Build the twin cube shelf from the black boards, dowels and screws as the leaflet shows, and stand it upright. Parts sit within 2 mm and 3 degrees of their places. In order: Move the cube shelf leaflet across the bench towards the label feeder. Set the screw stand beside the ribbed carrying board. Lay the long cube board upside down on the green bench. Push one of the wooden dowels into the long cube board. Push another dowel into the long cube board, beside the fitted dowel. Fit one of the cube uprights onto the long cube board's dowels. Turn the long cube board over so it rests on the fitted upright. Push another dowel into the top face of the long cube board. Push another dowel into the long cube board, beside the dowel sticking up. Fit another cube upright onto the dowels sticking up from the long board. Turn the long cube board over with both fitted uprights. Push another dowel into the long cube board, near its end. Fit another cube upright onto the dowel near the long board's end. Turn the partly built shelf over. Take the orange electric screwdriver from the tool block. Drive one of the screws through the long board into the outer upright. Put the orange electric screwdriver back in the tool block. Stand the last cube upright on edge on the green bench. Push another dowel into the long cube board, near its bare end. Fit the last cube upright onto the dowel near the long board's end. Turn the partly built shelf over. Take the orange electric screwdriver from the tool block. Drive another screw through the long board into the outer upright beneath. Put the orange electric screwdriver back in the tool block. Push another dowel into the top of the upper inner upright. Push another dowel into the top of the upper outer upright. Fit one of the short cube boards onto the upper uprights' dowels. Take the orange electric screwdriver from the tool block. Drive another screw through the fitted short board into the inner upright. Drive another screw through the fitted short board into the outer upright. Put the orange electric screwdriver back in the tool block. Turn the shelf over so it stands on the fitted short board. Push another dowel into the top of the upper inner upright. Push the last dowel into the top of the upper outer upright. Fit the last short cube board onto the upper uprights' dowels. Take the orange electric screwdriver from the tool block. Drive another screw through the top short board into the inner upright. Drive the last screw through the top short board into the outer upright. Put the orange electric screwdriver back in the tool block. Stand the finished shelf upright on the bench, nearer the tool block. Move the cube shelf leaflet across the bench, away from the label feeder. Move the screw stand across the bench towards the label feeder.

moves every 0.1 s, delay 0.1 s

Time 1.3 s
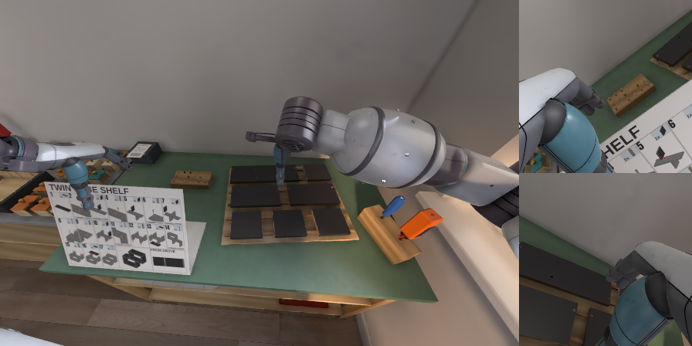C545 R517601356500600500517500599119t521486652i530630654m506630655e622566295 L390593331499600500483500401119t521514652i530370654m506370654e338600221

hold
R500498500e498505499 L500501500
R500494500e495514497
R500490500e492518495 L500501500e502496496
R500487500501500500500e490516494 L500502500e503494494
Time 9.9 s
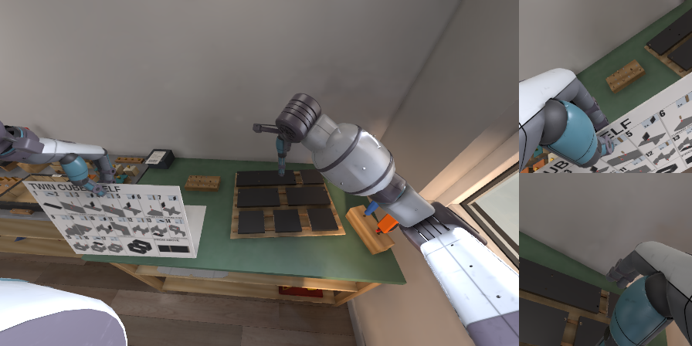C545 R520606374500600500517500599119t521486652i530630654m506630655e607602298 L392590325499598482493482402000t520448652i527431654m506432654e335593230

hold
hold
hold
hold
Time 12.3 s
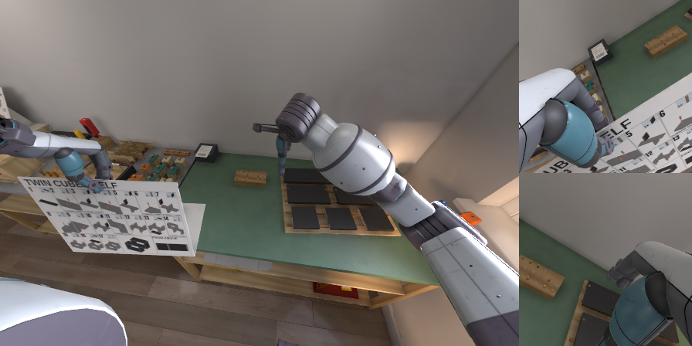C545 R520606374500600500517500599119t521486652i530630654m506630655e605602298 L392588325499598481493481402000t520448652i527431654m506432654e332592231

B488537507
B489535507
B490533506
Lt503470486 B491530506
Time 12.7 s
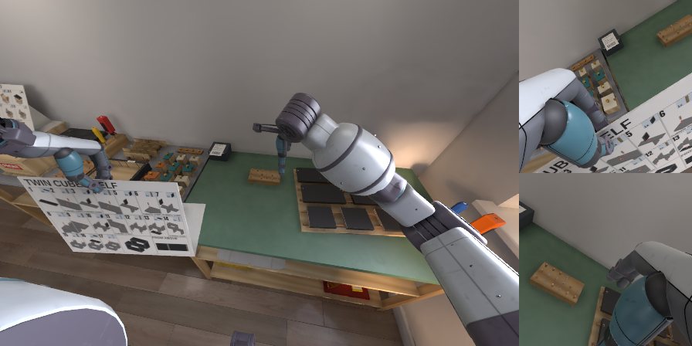C545 R520606374500600500517500599119t521486652i530630654m506630655e607602298 L392588325499598481493481402000t520448652i527431654m506432654e334592232

B491527505
B492524505
B493521504
B495517503
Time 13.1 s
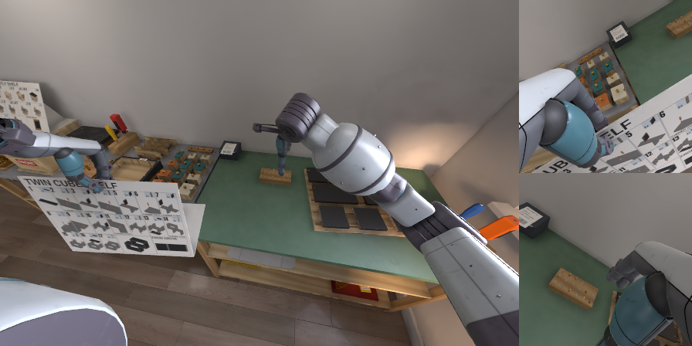C545 R520606374500600500517500599119t521486652i530630654m506630655e607602298 L392588325499598481493481402000t520448652i526431654m506432654e334592232

B496513502
B497510502
B498506501
hold
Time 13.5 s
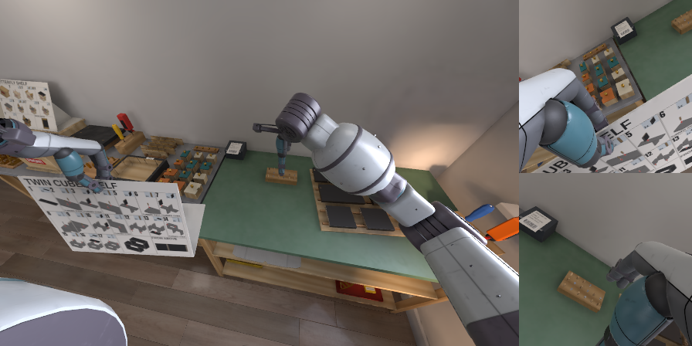C545 R520606374500600500517500599119t521486652i530630654m506630655e607602298 L392588325499598481493481402000t520448652i526431654m506432654e334592232

hold
hold
hold
hold
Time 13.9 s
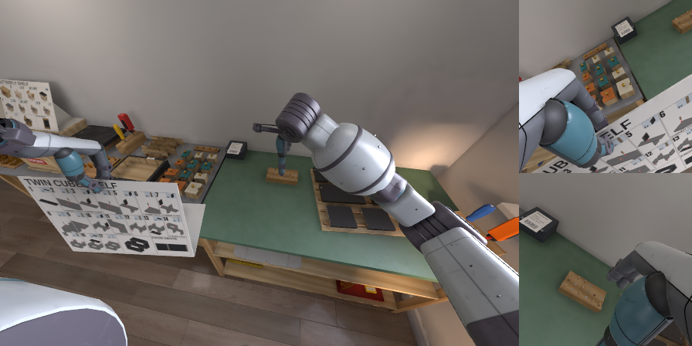C545 R520606374500600500517500599119t521486652i530630654m506630655e607602298 L392588325499598481493481402000t520448652i526431654m506432654e334592232

hold
R500503503t500502501i500498501m500498500
R502508508t500505501i500495501m500495500
R504516516500499500500t500504501i500496501
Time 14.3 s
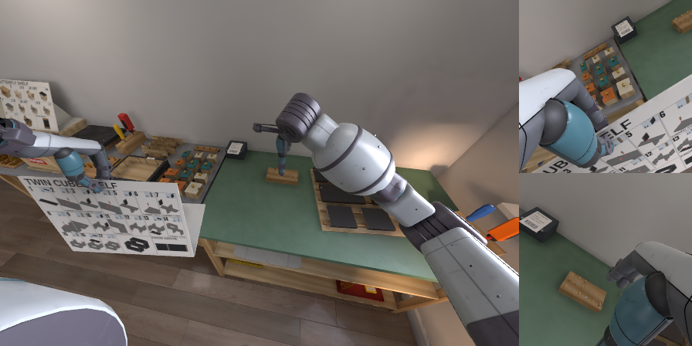C545 R520606374500600500517500599119t521487652i530629654m506630654e607602298 L392588325499598481493481402000t520448652i526431654m506432654e334592232

R505522523t500505501i500495500m500495500
R506528530t500504500i500496500m500495500
R507531534501499500500t500513502i500493501
R508534535t500501500i500499500m500499500
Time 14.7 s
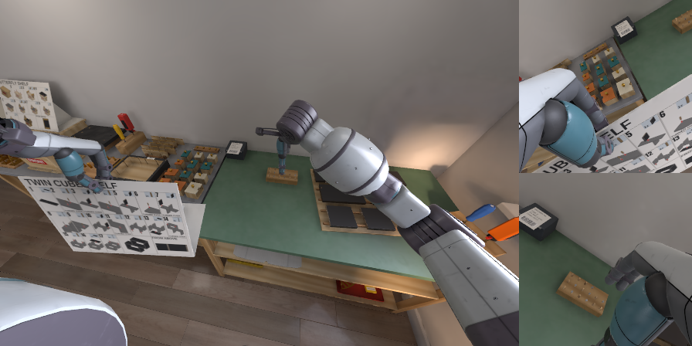C545 R522614383500600499516501599110t522493653i530622655m506624654e606604297 L392588325499598481493481402000t520448652i526431654m506432654e334592232

R509535534t500499500m500499500e497505498
R508535534e495505500
R508535534501501500500e492505502
R507537534501502500500e488507503
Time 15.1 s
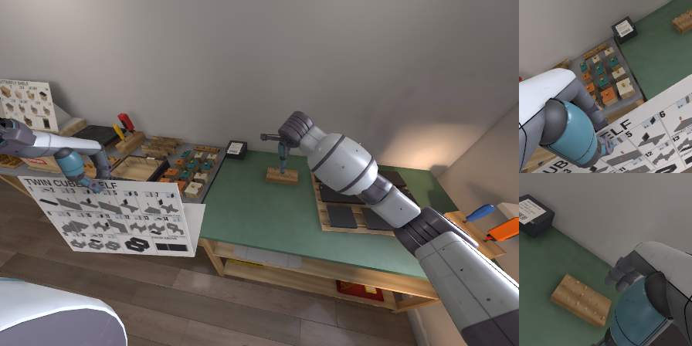C545 R525628397500600499515501599106t522495654i530621655m506622654e604606297 L392587325499598481493481402000t520448652i526431654m506432654e334592232

R507536534e487506504
R506536534e485505505
R505535534501501500500e483504506
R505535534e481503507
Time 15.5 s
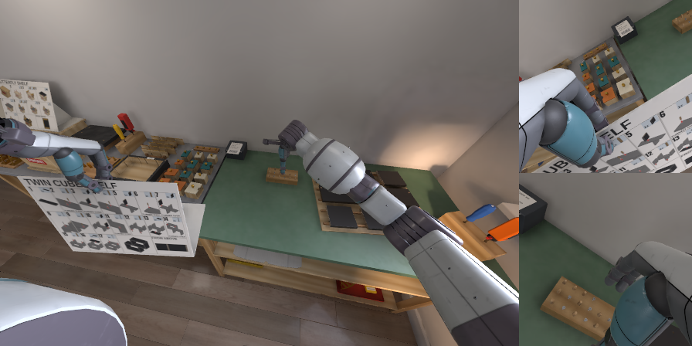C545 R528645413500600499517501599106t522495654i530621655m506621654e597609300 L392587325499598481493481402000t520448652i526431654m506432654e334591232

R504534532e480503508
R503534527e482504506
R501532521e484505504
R501527513e489506501
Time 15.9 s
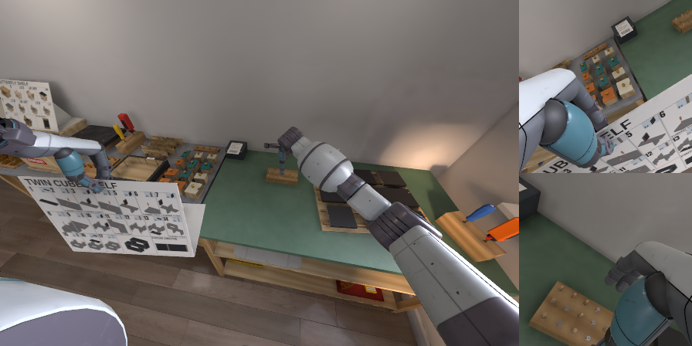C545 R530657424500600498517502598106t522495654i530621655m506621654e590609303 L392588325499598481493481402000t520448652i526431654m506432654e334591232

R501521507e493506498
R500513502e497504498
hold
R500501500
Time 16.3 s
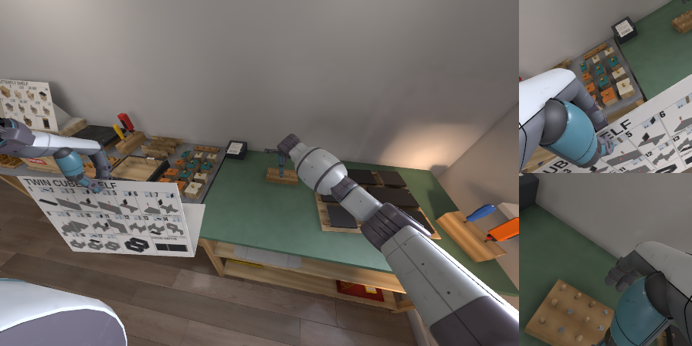C545 R530667428500600499517501598106t522495654i530621655m506621654e587611303 L392587325499598481493481402000t520448652i526431654m506432654e334591232

Lt502469486m501509496
hold
hold
R500503500
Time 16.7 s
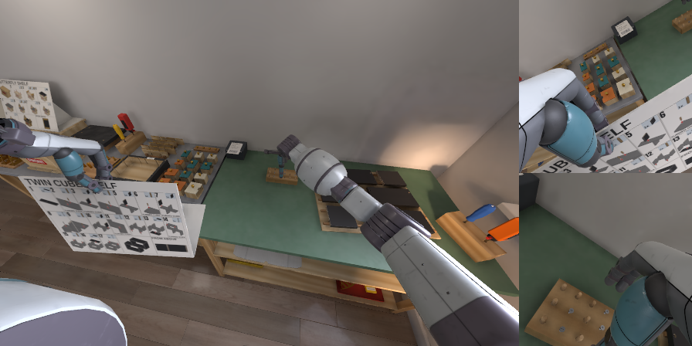C545 R530667428500600500517500598106t522495654i530621655m506621654e587611303 L392587325499598481493481402000t519448652i526431654m506431654e334592232

R501507500
R502513500
R503516501501499501500
R503520501
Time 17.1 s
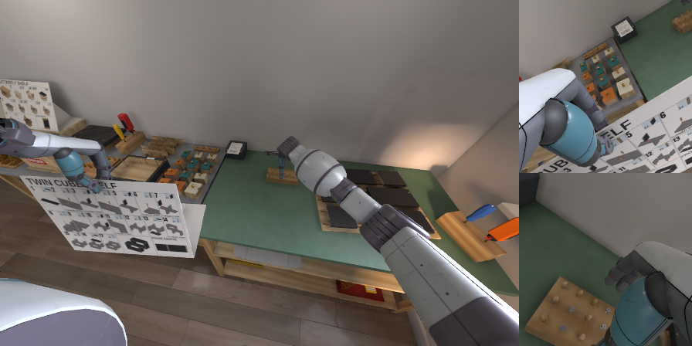C545 R530670428500600500517500598106t522495654i530621655m506621654e586612303 L392587325499598481493481402000t519448652i526431654m506431654e334592232

R503521501
R501519500
R501517500
R500513500
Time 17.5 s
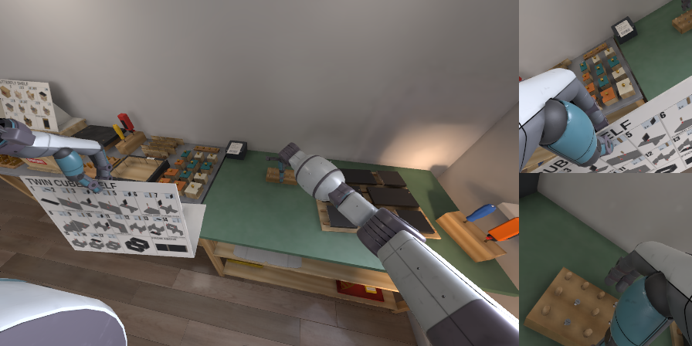C545 R531678428499600500517500599106t522495654i530621655m506621654e584615301 L392587325499598481493481402000t519448652i526431654m506431654e334592232

R500510500
R500505500
R500503499
hold
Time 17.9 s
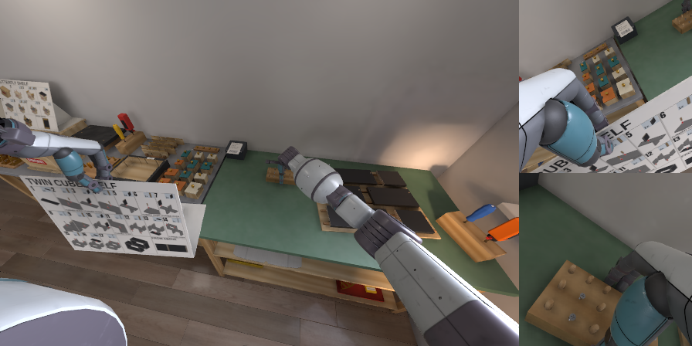C545 R531682428499600500517500599106t522495654i530621655m506621654e583616301 L392587325499598481493481402000t519448652i526431654m506431654e334591232

hold
hold
Ri500499500m500498500
Rt500503500i500496500m500495500
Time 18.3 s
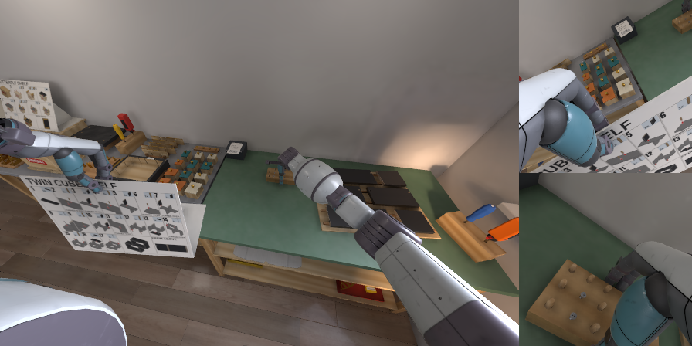C545 R531682428499600500517500599106t522495654i530621655m506621654e583616301 L392587325499598481493481402000t519448652i526431654m506431654e334592232

Ri500496500m500495500
Rt500503500i500496500m500495500
Rt500503500i500496500m500495500
Rt500503500i500496500m500495500
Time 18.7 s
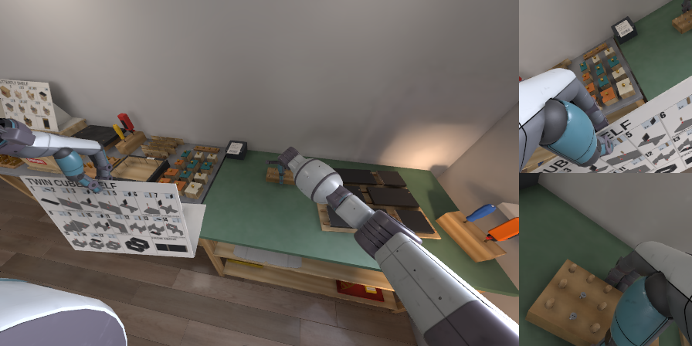C545 R531682428499600500517500599097t522498654i530616655m506615654e583616301 L392587325499598481493481402000t519448652i526431654m506431654e334592232

Rt500503500i500496500m500495500
Rt500503500i500496500m500495500
Ri500496500m500495500 Lt503469485i503522491m500510495
Rt500498500i500496500m499500500
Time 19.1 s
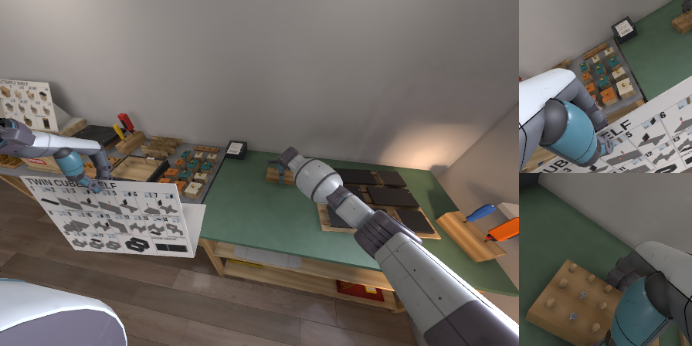C545 R531682428499600500517500599090t522501654i530612655m506610654e583616301 L392587325499598481493481402000t519448652i526431654m506431654e334592232

Ri500496500 Li500519492
Rt500505500i500498500m500498500 Li493508497
Rt500517500i500491500m501494499 Lt506468484i493502498m501515493
Rt501528500i500484500m501490499 Lt509469485i497509496
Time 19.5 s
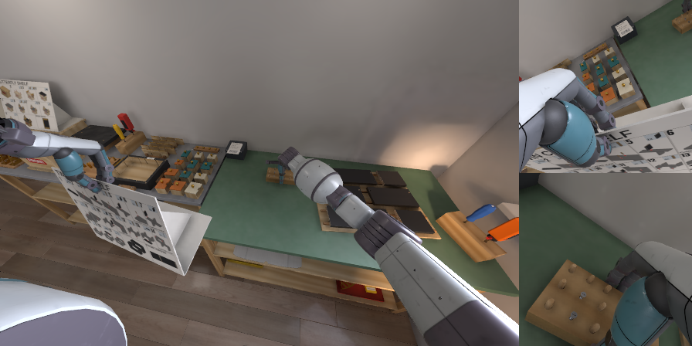C545 R531682428499600500517500599089t522500654i530609655m505610654e583616301 L392587325499598481493481402000t516448652i533435653m505427656e334591232

Rt501529499i500482499m500490499 Lt509471486i498514494
Rt501530499i500480499m500488499 Li498519492m502513494
hold
hold
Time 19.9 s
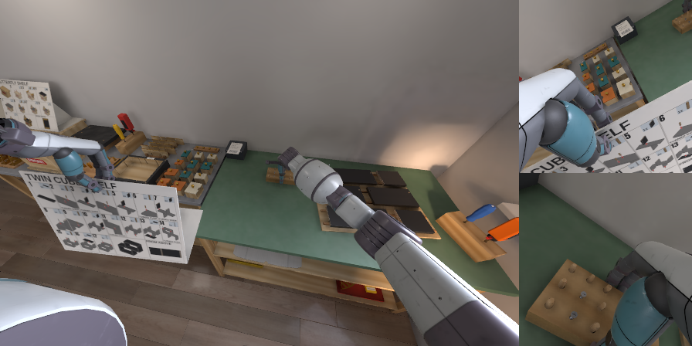C545 R531682428499600500517500599084t522503654i530608655m506608654e583616301 L392587325499598481493481402000t517447651i532431655m504429655e334592232

R500498500
R500495500 Lt509471486m502513494
R500489500
R500482500e506492502
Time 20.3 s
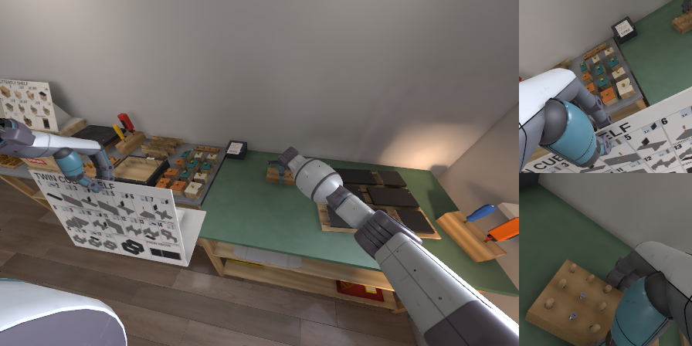C545 R531682428499600500517500599084t522503654i530607655m506608654e583616301 L392587325499598481493481402000t517447651i532431654m505429655e334592232

R501476497e511491502
R502471492 Lt510471486m501514493
R505473481500499500500
R507478472500498500500
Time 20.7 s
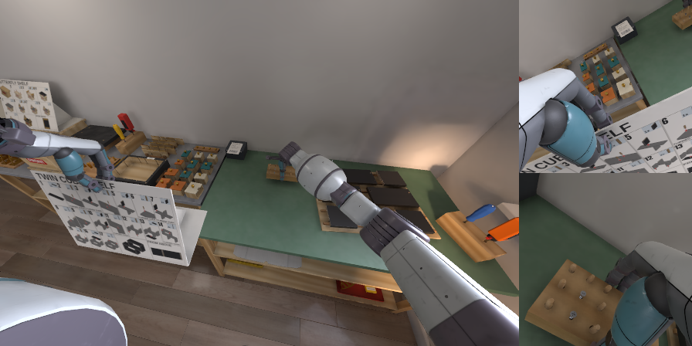C545 R532672426500600501517499599084t522503654i530607655m506608654e590614299 L392588325499598481493481402000t518447651i532431654m505429655e334592231

R511488460499497500500
R512496451499497501500
R514501446499497501500e540509464
R514501446499496500500e539506464 Lt511471486m501514494
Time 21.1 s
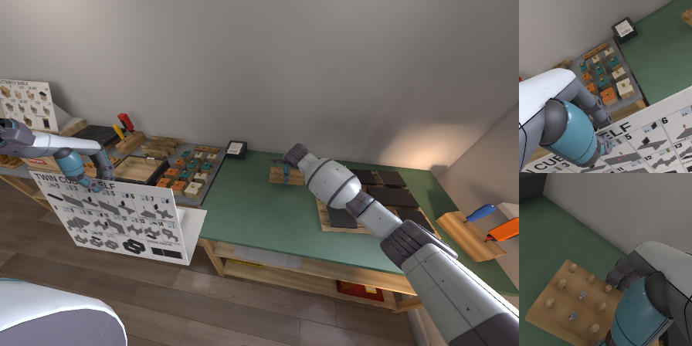C545 R535668412499600501513499599084t522503654i530607655m506608654e601617291 L392588325499598481493481402000t518447651i532431654m505429655e334592231

R514501446499496500500e537504464
R513503446499496500500e535504463
R512504449499497500500e532502464
R511506453499497501500e527501467 Lt512470486i497519492m502513494
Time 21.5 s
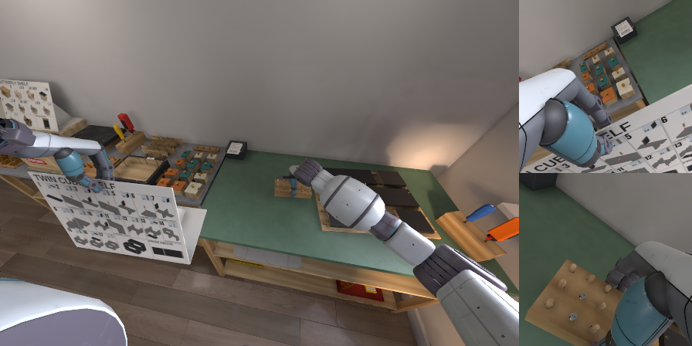C545 R541669390500600502508498600084t522503654i530607655m506608654e616619275 L392588325499598481493481402000t518447651i532431654m504429655e334592232

R509512463e519502472
R506517474498498500500e512503480
R503518487499499500500e504504489
R501518495e500504494 Lt512470485i500521491m501513493
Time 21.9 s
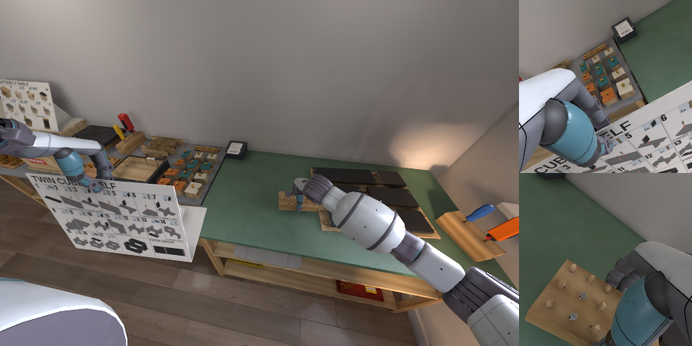C545 R544673375499600501505499600084t522503654i530607655m506608654e624620264 L392587325499598481493481402000t519447652i529431654m505430655e334592232

R500511500
R500504500
hold
hold
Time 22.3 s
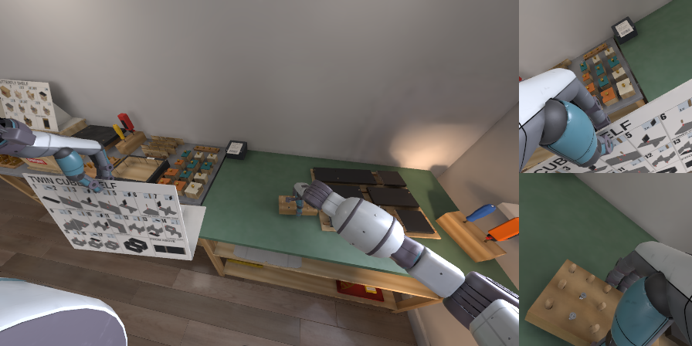C545 R544678373499600501505499600084t522503654i530607655m506608654e624622262 L392588325499598481493481402000t520447652i529431654m505430655e334592232

hold
hold
R500500500
R500501500t502530499
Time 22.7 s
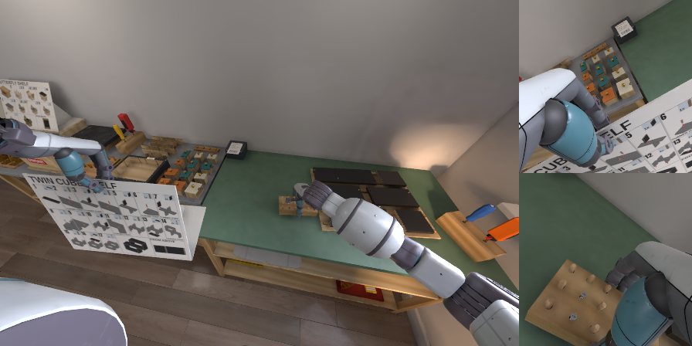C545 R545679373499600501505499600084t522503654i530607655m506608654e624622262 L392588325499598481493481402000t520447652i529431654m505430655e334592232

R500503499499500500500
R500505499
R500506499499500499500
R500507500499499499500
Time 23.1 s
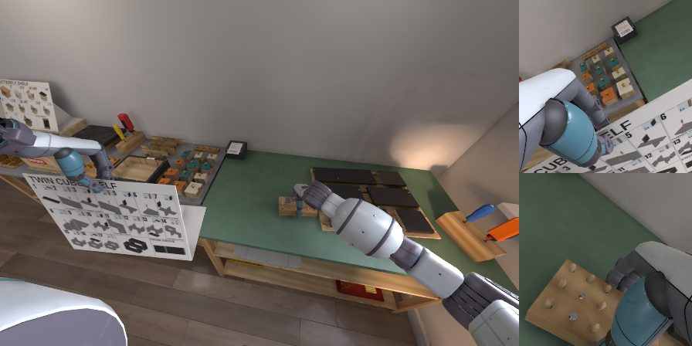C545 R545680373499600500505500600084t522503654i530607655m506608654e624622262 L392588325499598481493481402000t520447652i529431654m505430655e334592232

R500505500
R500503500499500500500
R500501499
hold
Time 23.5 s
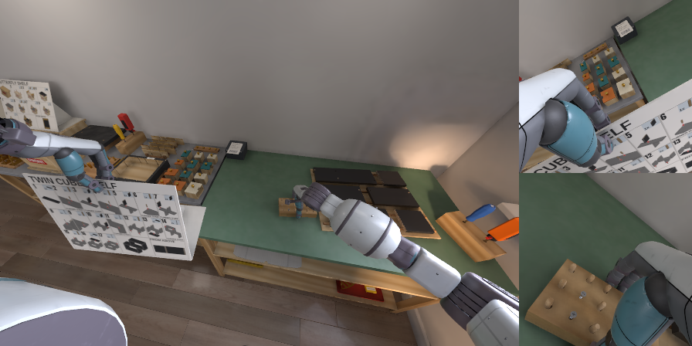C545 R545683373500600499504501600084t522503654i530607655m506608654e623623262 L392588325499598481493481402000t520447652i529431654m505430655e334592232

hold
R500502500t501523500i499486500m500492500
R500501500t500508500i500495500m500497500
Rt500499500i500501500m500501500
